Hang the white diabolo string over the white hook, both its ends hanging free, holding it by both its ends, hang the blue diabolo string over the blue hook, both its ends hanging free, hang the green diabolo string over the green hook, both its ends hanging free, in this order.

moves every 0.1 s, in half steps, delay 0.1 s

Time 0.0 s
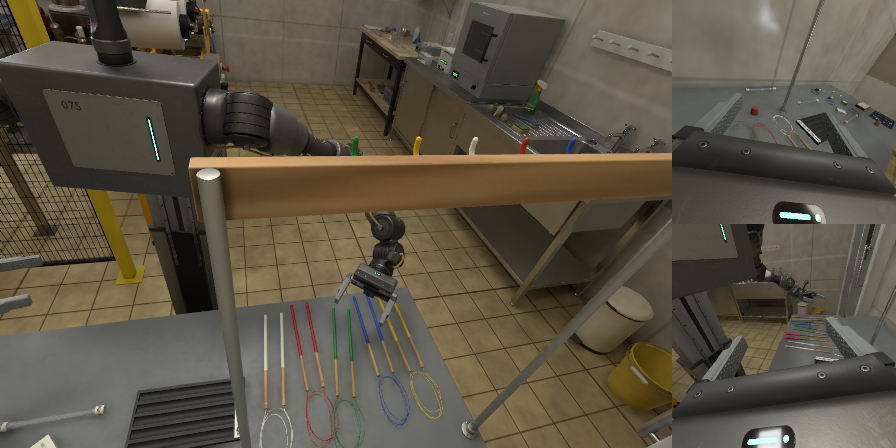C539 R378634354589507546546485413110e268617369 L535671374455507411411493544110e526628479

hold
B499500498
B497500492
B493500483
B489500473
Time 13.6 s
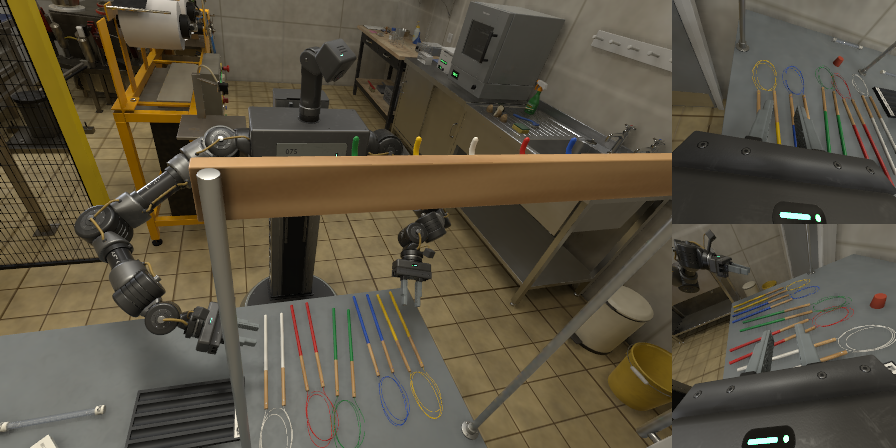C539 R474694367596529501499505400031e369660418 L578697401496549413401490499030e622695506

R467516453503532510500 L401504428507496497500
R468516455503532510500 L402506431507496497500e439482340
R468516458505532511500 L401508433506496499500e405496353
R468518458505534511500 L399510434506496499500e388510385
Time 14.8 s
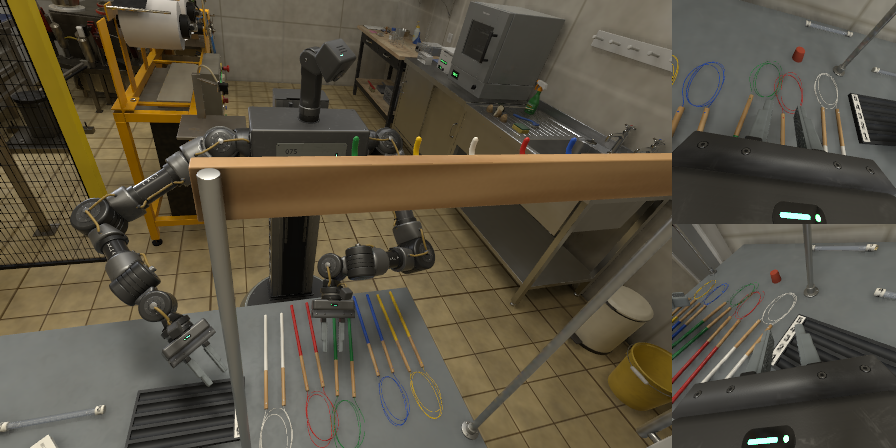C539 R454704344568549445435505424031e362660425 L517704363506557418401497490030e581677434

R464514475502534511500 L393528454
R463516479502536511500 L393530457503500500500
R464514482503534510500 L397530459503500500500
R472512488503528507500 L416526470501500498500
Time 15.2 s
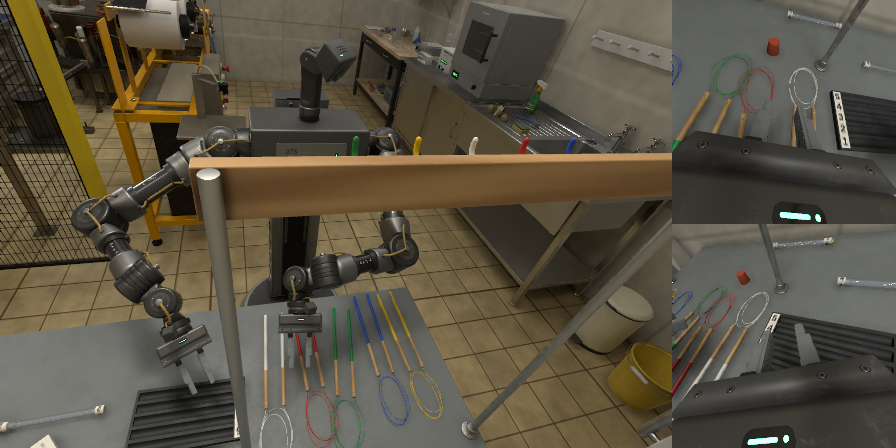C539 R448706340552554434421502439031e362661425 L500708356508558419401499489030e566669427

R480508491501520506500 L439520479501500498500
L468512490
hold
hold
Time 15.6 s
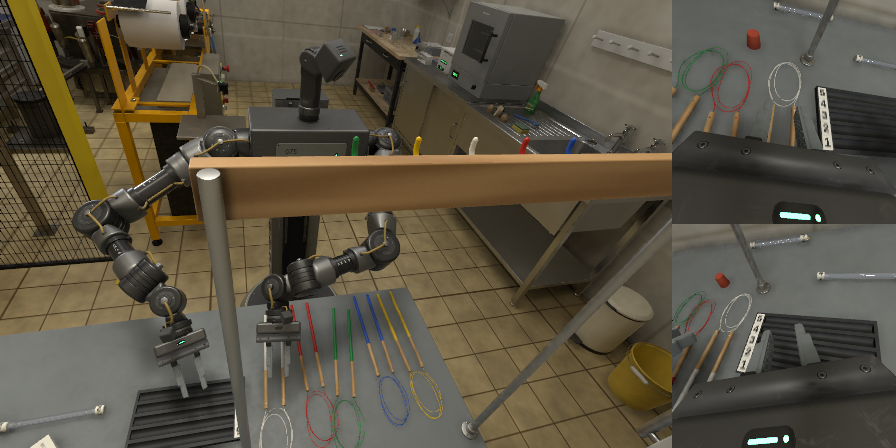C539 R444708338543556429414500448031e363662425 L489712352510558419401501489030e552664424

R500498500
hold
hold
L511526498504496501495
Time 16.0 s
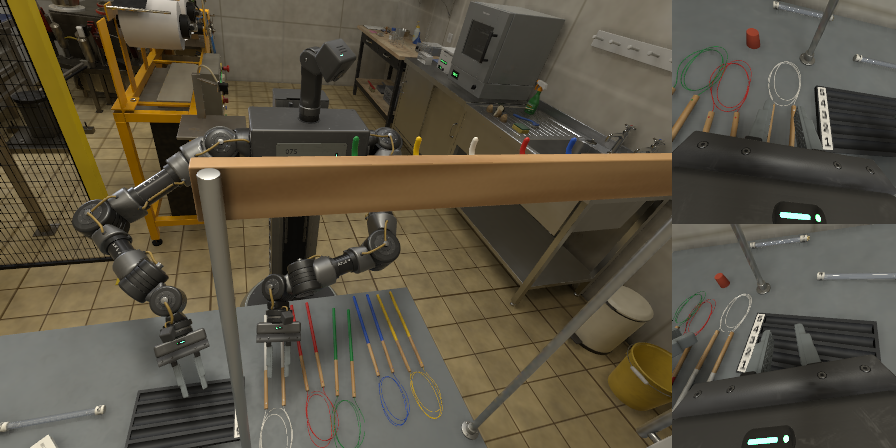C539 R444707338543556429414500448031e363661425 L489712352509558419401500489030e552664424

L522552496508494503500
L523574494510494502500
L515572496510496502500
L506556499
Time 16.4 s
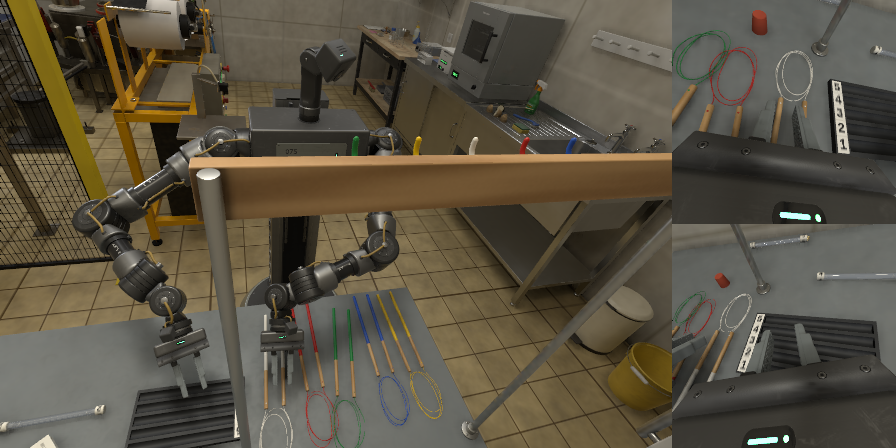C539 R444707338543556429414500448031e363661425 L493721351511562422401500486025e552666425

R500500500 L502534501504500501500
L502514501
hold
hold
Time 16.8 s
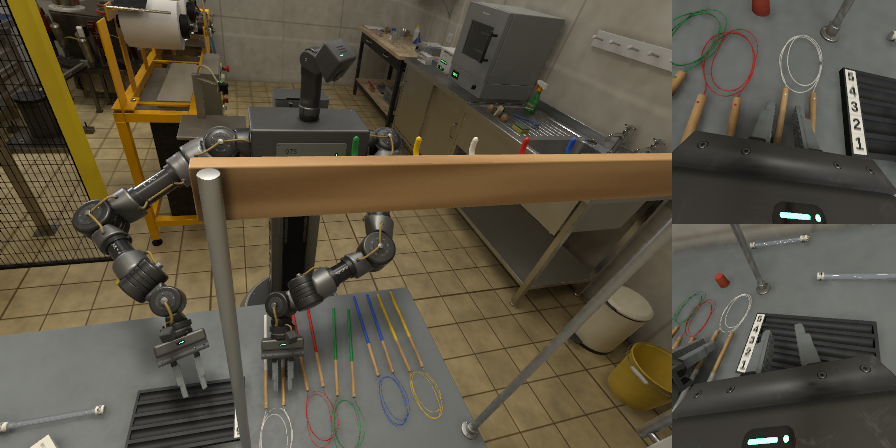C539 R444707338543556429414500448031e363661425 L493728351511564424401500486025e550668426

hold
L500500500500502500496
L500502500500502500475
hold
hold
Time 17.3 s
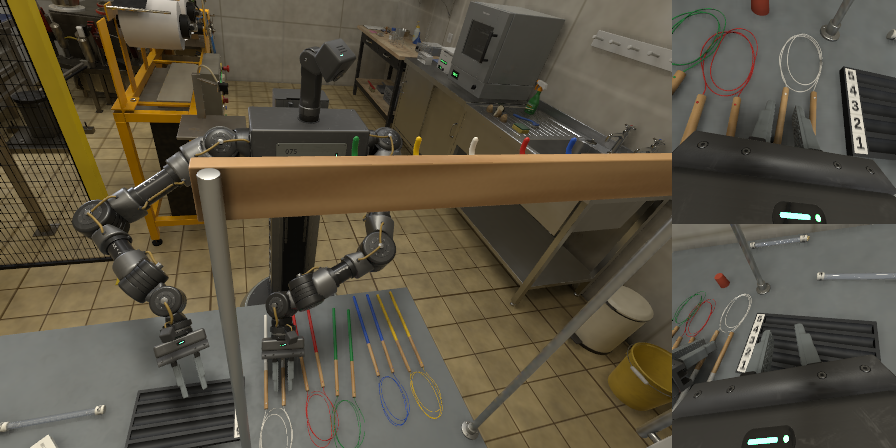C539 R444707338543556429414500448031e363661425 L493728351510564424401500487020e550668426

hold
L502496501500502500500
L503482502497504500500
L508462503493506500500
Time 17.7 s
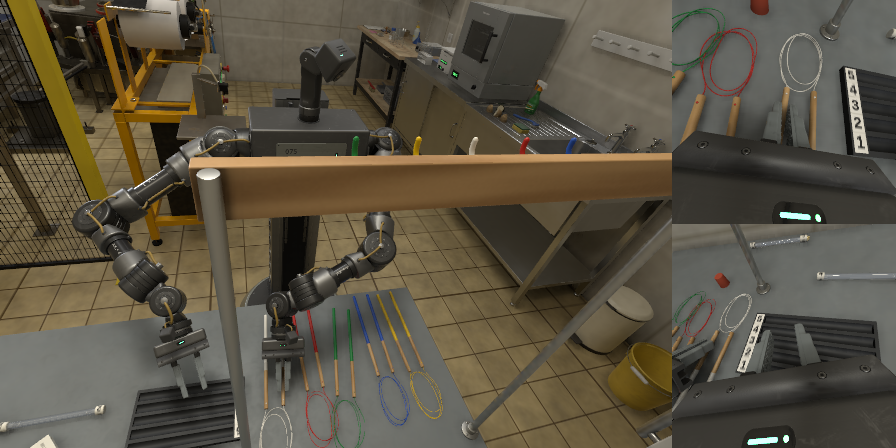C539 R444707338543556429414500448031e363661425 L493728351510564424401500487008e551668426

R502500501 L513430502488510499500
R504500501 L520404502484514499500
R510502502500504500500 L527386497484518499500
R518504505502506501500 L531384495483522500500
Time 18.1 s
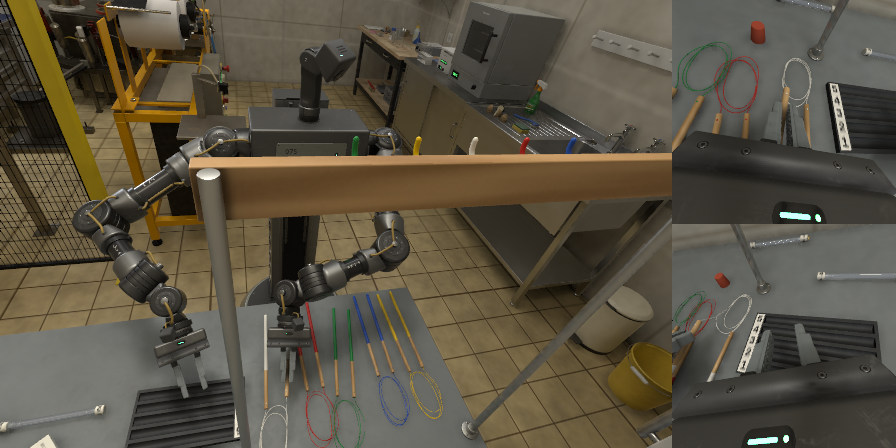C539 R445708338543556429414500448031e363662425 L496714352504558418400500495008e559664424

R524506507502508501500 L534382490486522500500
R530508509502508501500 L534384490487522501500
R535510510500510500500 L530384492487522501500
R536512511502510501500 L527384492487520501500
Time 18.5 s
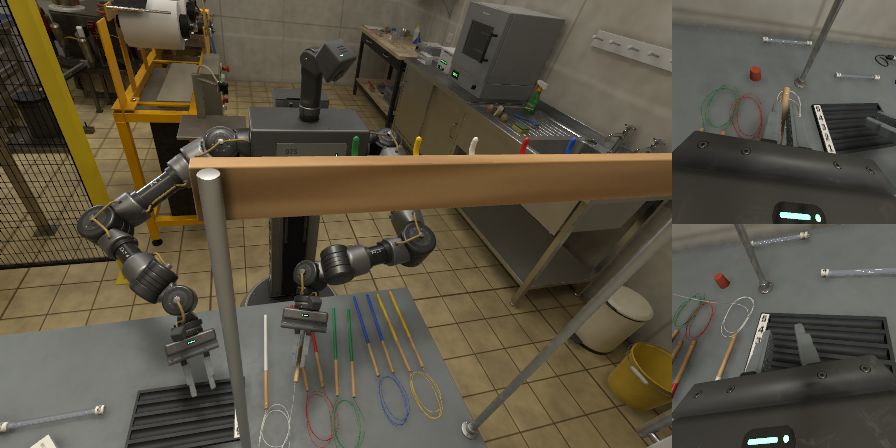C539 R449709339539557427412500453031e366664423 L502692350492550414400499509008e574654422

R541512511502512501500 L522382496487516501500
R545510512502512501500 L517380497489512502500
R551514514502516501500 L510380500489510502500
R556516515502518501500 L506380499489508502500
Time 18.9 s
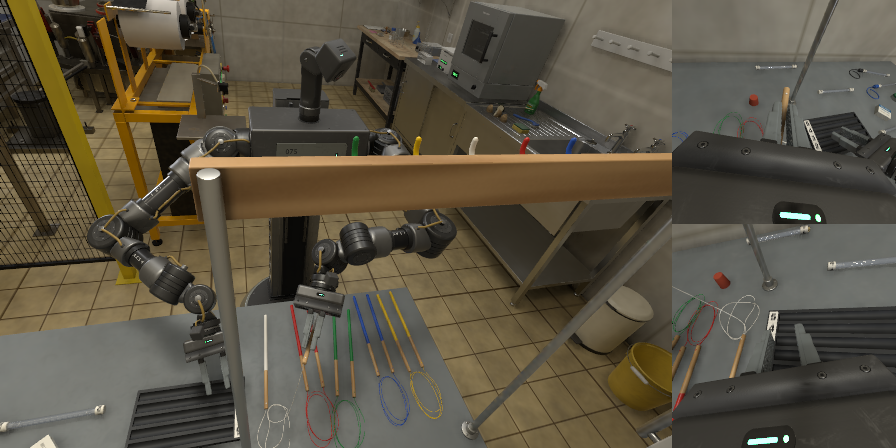C539 R457711342533558425408500460031e372669421 L506669349482543411402500519008e584643422

R563518518503520500500 L506380499490506500500
R569520519504520501500 L506380499492506501500
R577522522503522502500 L506378499492504501500
R577522522503522502500 L504386501493504503500
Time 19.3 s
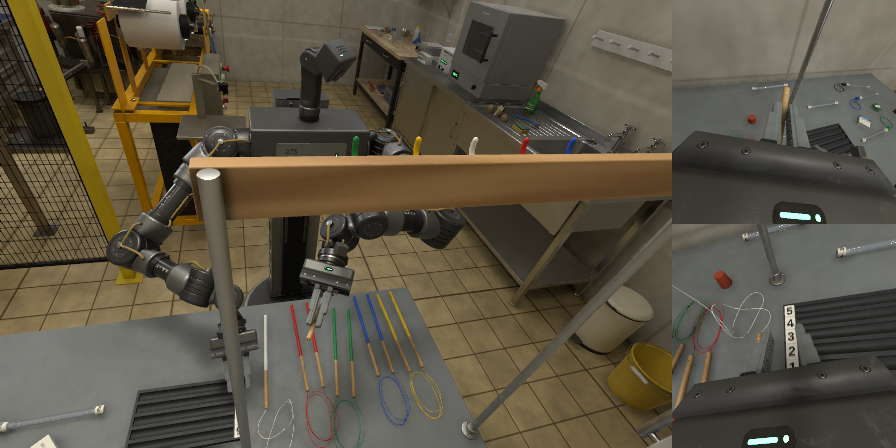C539 R469715345523560423404501472031e383677416 L507647349478537410403500524008e586633421

R565518519502520501500 L502408501493502503500
R545512512502514501500 L500436500
R524506507502508501500 L498466499497500500500
hold
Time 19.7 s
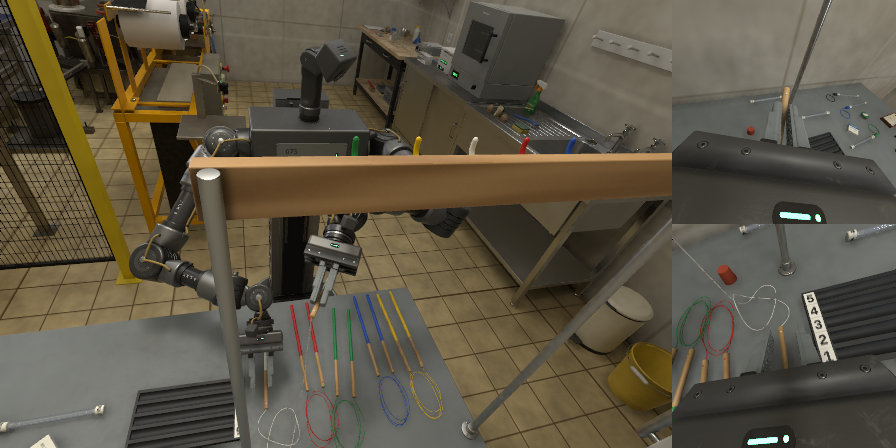C539 R481718348513561422401500483031e398683412 L507631349476533409403500525008e585623420

hold
hold
L502500501
hold
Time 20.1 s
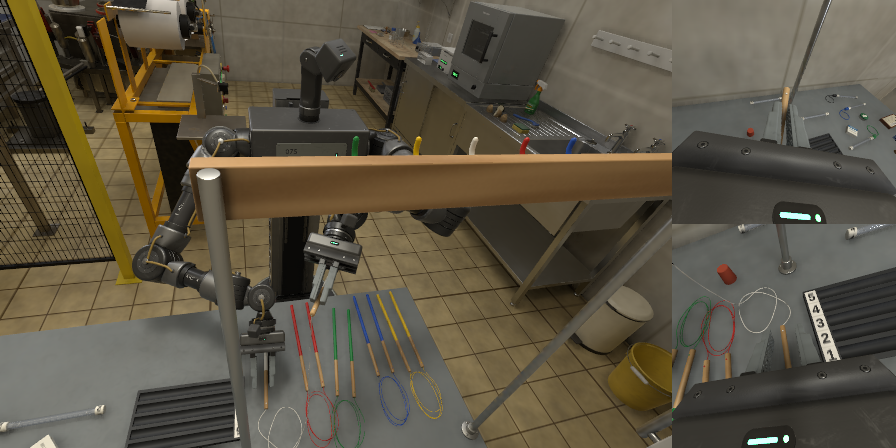C539 R481718348513561422401500484031e400684412 L507630349476533409403500525008e585622420

hold
hold
hold
hold
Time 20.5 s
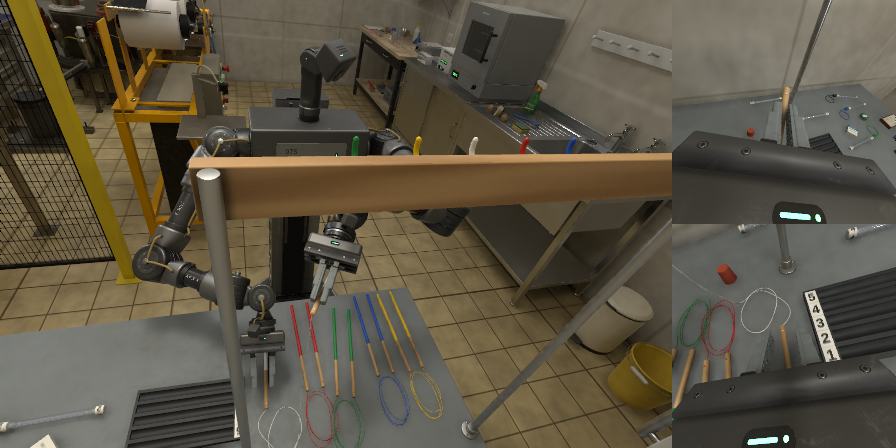C539 R481718348513561422401500484031e400684412 L507630349476533409403500525008e585622420

hold
hold
hold
hold
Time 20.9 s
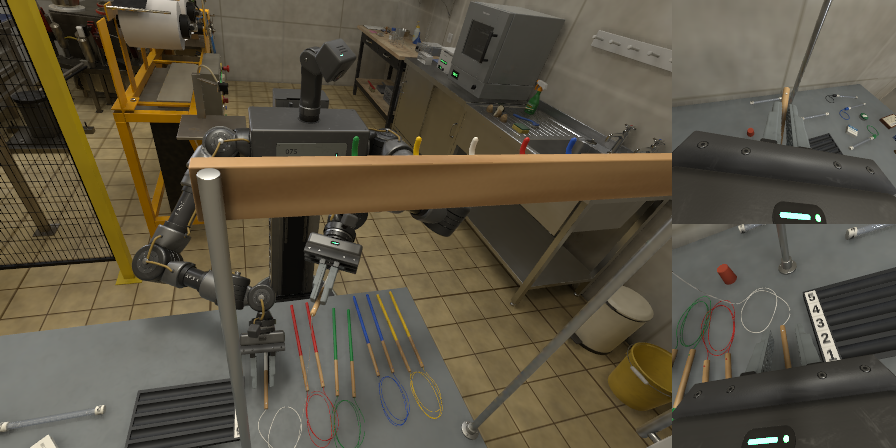C539 R481718348513561422401500484031e400684412 L507630349476533409403500525008e585622420

hold
hold
hold
hold
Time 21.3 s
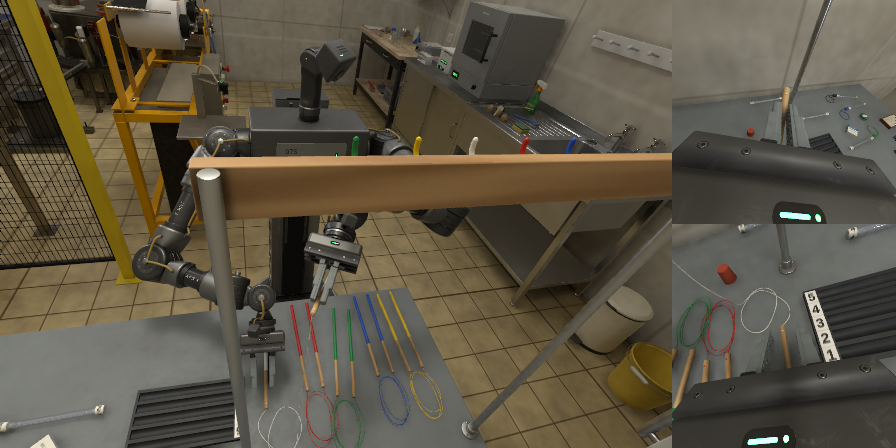C539 R481718348513561422401500484031e400684412 L507630349476533409403500525008e585622420

hold
hold
hold
R502502501500500500494
R503514502
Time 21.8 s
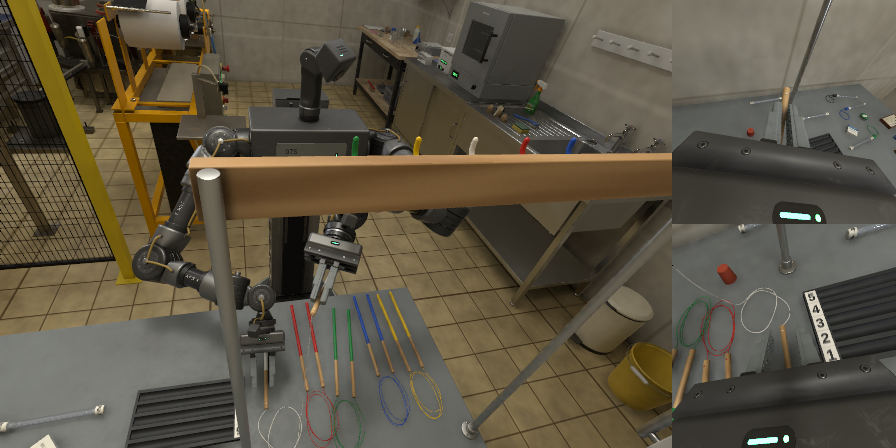C539 R481718348513561422401500484031e400684412 L507630349476533409403500525008e585622420

R506528502503500500500
R506540502504500501500
R508546503506500502500
R505538503504500501500
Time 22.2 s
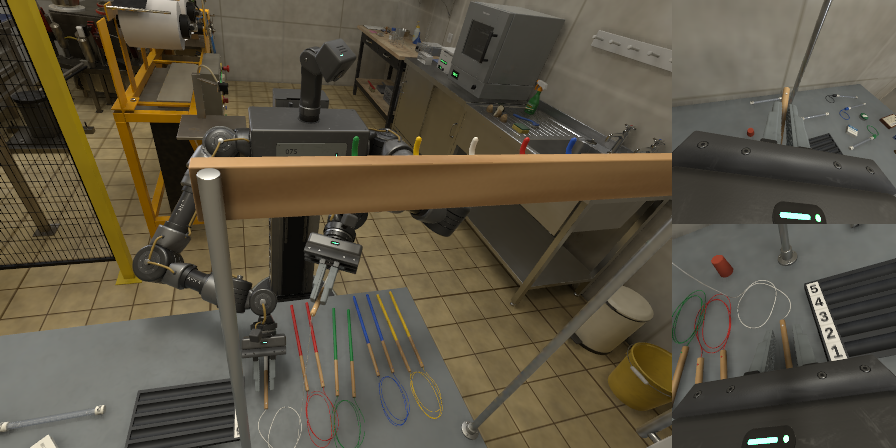C539 R482724348513563423401500484025e400683412 L507630349476533409403500525008e585622420

R503526502
hold
hold
hold
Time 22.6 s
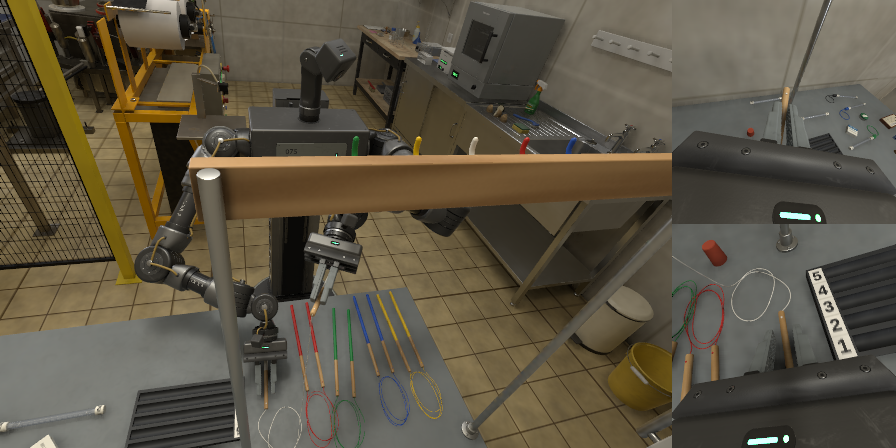C539 R483728349513564424401500484025e402683411 L507630349476533409403500525008e585622420

R500500500500500500475
hold
hold
hold
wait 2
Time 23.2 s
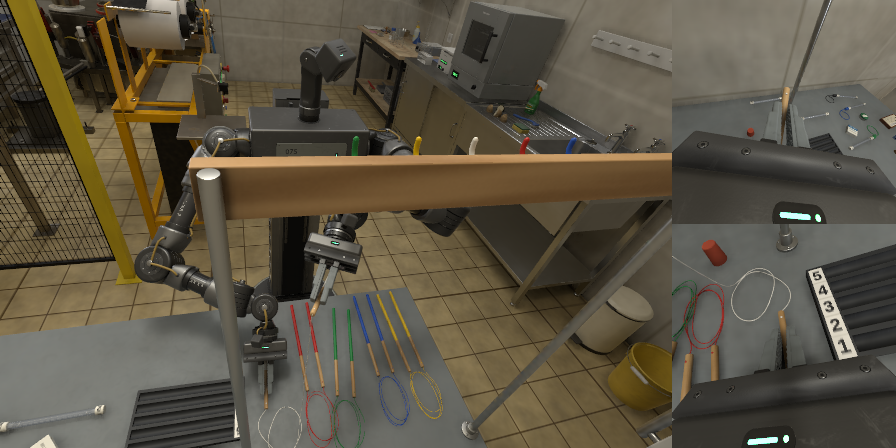C539 R483728349513564424401500484008e402683411 L507630349476533409403500525008e585622420

L499496502
R497492500 L500484503
R496484499497498500500 L501464506
R493470500496496499500 L500434510500498500500e486438502
R490458500491494499500 L501410516497496500500e491392513
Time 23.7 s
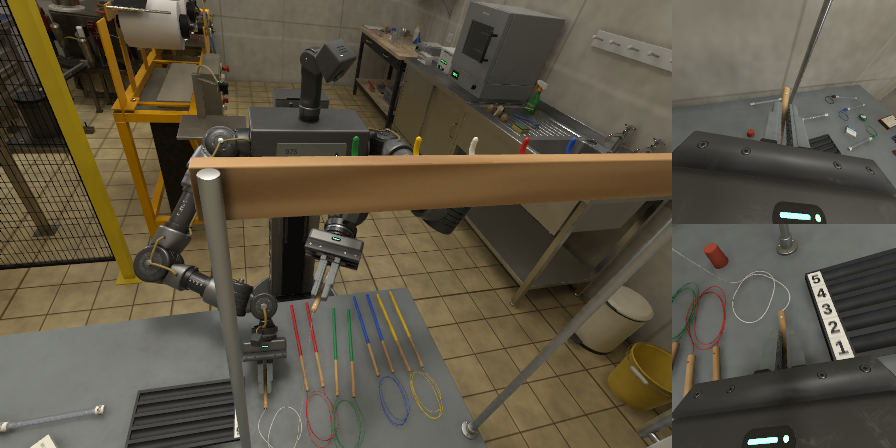C539 R482727349513563423401500483008e401683411 L508626349476533409403500525008e585620420

R493444500490490498500 L505394518e496360527
R496432499490486498500 L507384517497496500500e500346542
R505420503491478496500 L512382518497496500500e497360549
R510406507489470495500 L515378518497496500500e495372555
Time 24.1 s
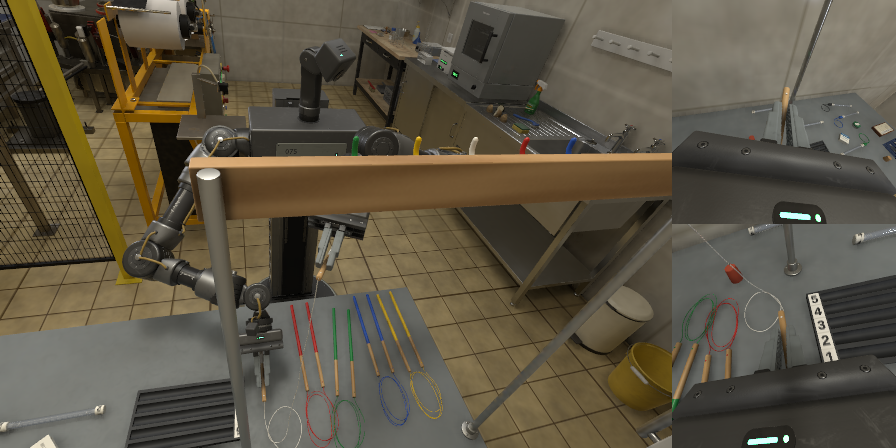C539 R481714349521557421403500474008e394678410 L509603353479530407403500522008e584590427

R515398510489464495500 L517382517497496500500e495398553
R518394513489460495500 L519380515497496500500e494416547
R521398515491462496500 L520384517494496501500e495420553
R523402516489466495500 L524378514494494501500e494424554
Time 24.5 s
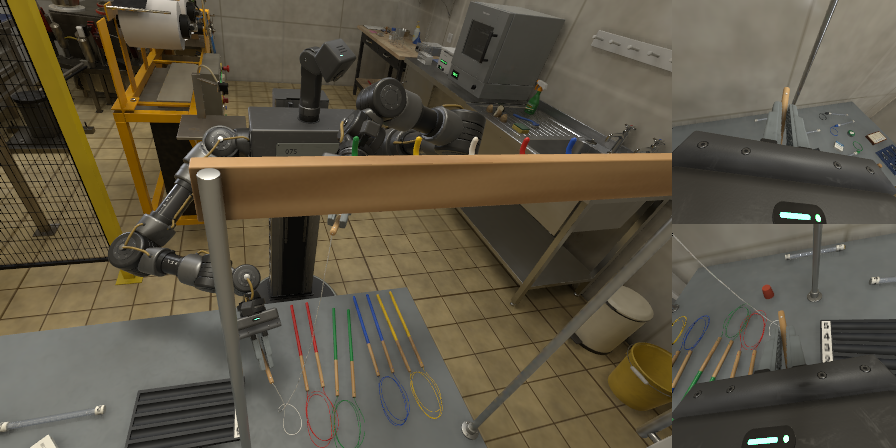C539 R484697351540551424411500454008e389673410 L511584355481529406402500520008e583576434

R530412516487478494500 L530376516492494501500e495434553
R540426516486488492500 L536378515494494501500
R558438514487496491500 L550382513492494501500
R576446514487498491500 L562388509492494501500
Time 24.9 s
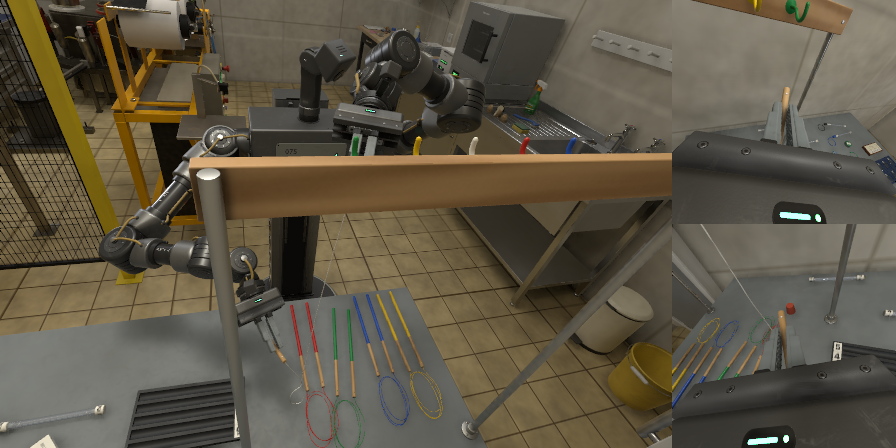C539 R490681354552543426418500443008e387666406 L517560358484525404401500516008e582564444

R591452513485500490500 L571394510492496501500
R597460514485500490500 L574400510492496501500
R583474514487500491500 L562420509492496501500
R559482510490500493500 L544444507
